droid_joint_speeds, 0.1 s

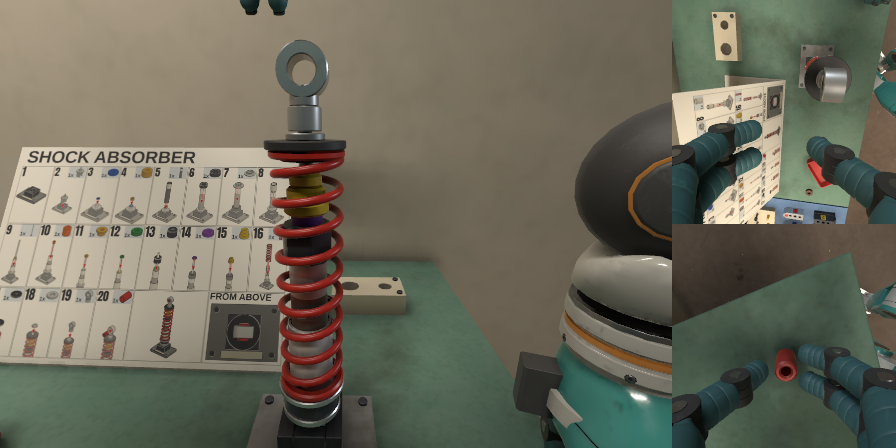R joints 95 21 -92 94 -98 72 68, 375 57 33, 1 -1 -100, -90 -44 -1, 22, tips 0 -20 145, 12 19 147, -12 19 147. L joints 109 94 -58 125 -60 109 -75, 316 301 394, 8 10 -99, -72 -69 -13, 33, tips 0 26 145, 12 -24 146, -12 -24 146. Torso joints 472. Base. Head 46 17. Camera 173 67 290, 67 69 -29, 72 -70 0

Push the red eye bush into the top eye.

[0.00, 0.00, 0.00, 0.00, 0.00, 0.00, 0.00, 0.89, 0.000, 0.016, 0.005, 0.000, -0.021, 0.001, 0.000, -0.018, 0.001, 0.00, 0.00, 0.00, 0.00, 0.00, 0.00, 0.00, 0.74, 0.000, 0.000, 0.000, 0.000, 0.000, 0.000, 0.000, 0.000, 0.000, 0.000, 0.000, 0.000, 0.00, 0.00, 0.00]
